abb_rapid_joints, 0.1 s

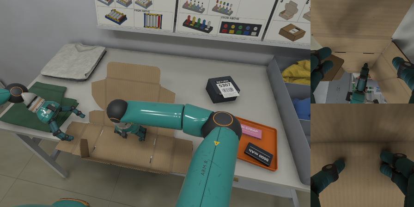R joints 105 43 -82 107 -106 81 -4, 485 -36 821, 22 -2 -98, 5 -100 4, 55, tips 0 -36 145, 12 35 147, -12 36 146. L joints 87 89 -79 109 -44 46 15, 461 202 857, 2 -69 -72, 100 1 1, 95, tips 0 57 146, 12 -55 147, -12 -55 147. Torso joints 407. Base. Camera 125 -212 1477, 64 14 -76, 20 -98 -1
T_ROB_R: MoveAbsJ [105.4,43.5,-82.1,107.1,-106.4,81.5,-4.3], vmax, fine, tool0;
T_ROB_R: g_MoveTo 54.6;
T_ROB_R: Set_thumb [0.0,-36.1,145.4];
T_ROB_R: Set_index [11.5,35.4,146.7];
T_ROB_R: Set_middle [-11.5,35.7,146.4];
T_ROB_L: MoveAbsJ [86.6,89.1,-79.1,108.7,-44.2,46.2,15.1], vmax, fine, tool0;
T_ROB_L: g_MoveTo 94.8;
T_ROB_L: Set_thumb [0.0,56.9,145.8];
T_ROB_L: Set_index [11.5,-55.3,146.6];
T_ROB_L: Set_middle [-11.5,-54.8,147.1];
Set_torso [407.3];
Set_base [0.0,0.0,0.0];

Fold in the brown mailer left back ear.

T_ROB_R: MoveAbsJ [104.7,43.0,-83.1,106.7,-107.0,81.2,-4.4], vmax, fine, tool0;
T_ROB_R: g_MoveTo 61.9;
T_ROB_R: Set_thumb [0.0,-40.6,146.7];
T_ROB_R: Set_index [11.5,35.0,146.7];
T_ROB_R: Set_middle [-11.5,40.2,147.7];
T_ROB_L: MoveAbsJ [84.1,85.6,-77.0,100.6,-39.1,49.1,8.2], vmax, fine, tool0;
T_ROB_L: Set_thumb [0.0,56.7,145.9];
T_ROB_L: Set_index [11.5,-55.9,146.4];
T_ROB_L: Set_middle [-11.5,-55.5,147.0];
Set_torso [406.5];
